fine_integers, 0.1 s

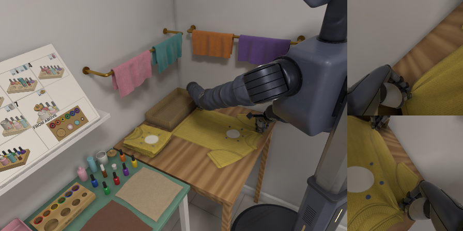R 331 -67 15, 2 -1 -100, 90 -45 2, 0, tips 13 47 122, 21 47 124, 4 47 125, -13 47 121, -28 49 109. L 680 67 16, 10 4 -99, -50 87 -2, 0, tips 16 -36 124, 21 -50 125, 5 -47 125, -12 -47 122, -27 -49 110. Base. Camera -395 724 858, 75 -32 -58, -44 -89 -8
33092,-6740,1504,26549,16451,111,0,1277,4750,12183,2132,4681,12440,352,4702,12473,-1253,4671,12136,-2756,4901,10869,67998,6679,1622,-7811,29345,140,0,1575,-3649,12437,2141,-4958,12544,513,-4719,12492,-1248,-4694,12199,-2720,-4887,10966,0,0,0

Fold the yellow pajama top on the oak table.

33165,-6717,1353,26543,16456,74,0,2076,8047,10083,1747,2430,11161,539,3619,11867,-1253,4664,12136,-2773,4952,10916,67968,6773,1216,-7823,29387,195,0,2149,-7853,10009,1825,-2548,11255,492,-3546,11795,-1248,-4686,12198,-2756,-4928,10964,1,0,-4
